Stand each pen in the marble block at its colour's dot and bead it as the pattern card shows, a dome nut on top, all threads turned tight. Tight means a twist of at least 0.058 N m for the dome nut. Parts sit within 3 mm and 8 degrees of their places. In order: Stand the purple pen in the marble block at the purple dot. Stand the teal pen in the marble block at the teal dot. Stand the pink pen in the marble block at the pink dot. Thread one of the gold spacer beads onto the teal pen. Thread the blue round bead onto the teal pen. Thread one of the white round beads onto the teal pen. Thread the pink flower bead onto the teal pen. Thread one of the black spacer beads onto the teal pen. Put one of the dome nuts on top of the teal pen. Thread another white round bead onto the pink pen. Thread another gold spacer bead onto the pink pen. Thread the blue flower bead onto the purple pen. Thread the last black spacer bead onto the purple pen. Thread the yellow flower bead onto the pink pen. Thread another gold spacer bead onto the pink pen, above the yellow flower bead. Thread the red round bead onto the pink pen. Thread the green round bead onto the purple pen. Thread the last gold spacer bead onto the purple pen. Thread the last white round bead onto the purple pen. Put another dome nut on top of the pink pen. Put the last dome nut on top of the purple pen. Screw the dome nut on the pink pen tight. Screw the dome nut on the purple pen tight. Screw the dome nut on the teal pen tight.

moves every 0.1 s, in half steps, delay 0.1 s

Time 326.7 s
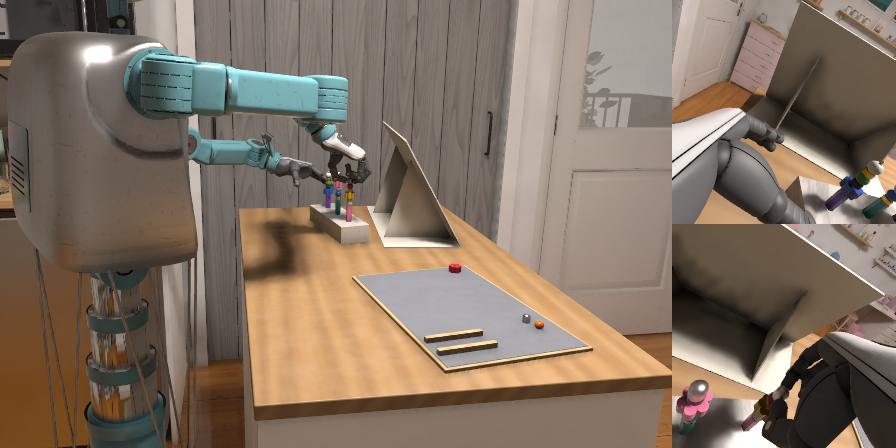C516 R511580632503598517598500482007t518531606i519561608m506544566e496522557 L487591690548537420418488445096t515512623i521394624m504394625e398558662

Rt500497500m500499505
Rm500500506
Rm500500505
R499486501
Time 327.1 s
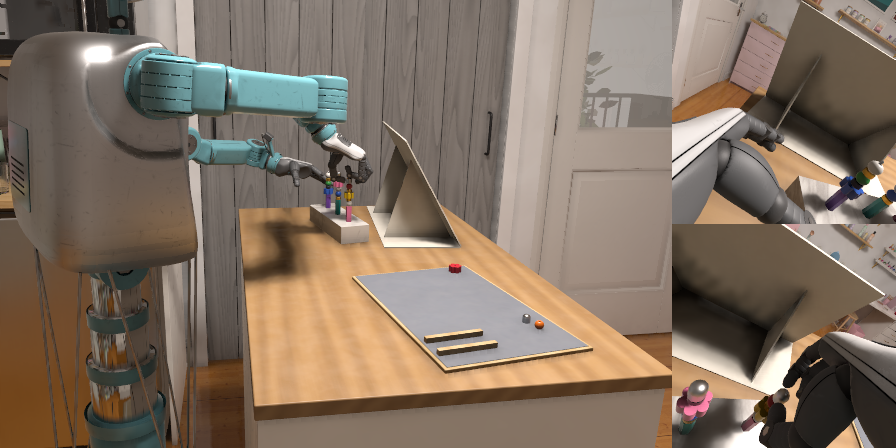C516 R511580632503598517598500482012t518528606i518566608m506544572e496522557 L487591690548537420418488445096t515512623i521394624m504394625e398558662

R499460501m500500502
R500436500e504462499
R501426499499500501500e503454500
R505418493e504454496
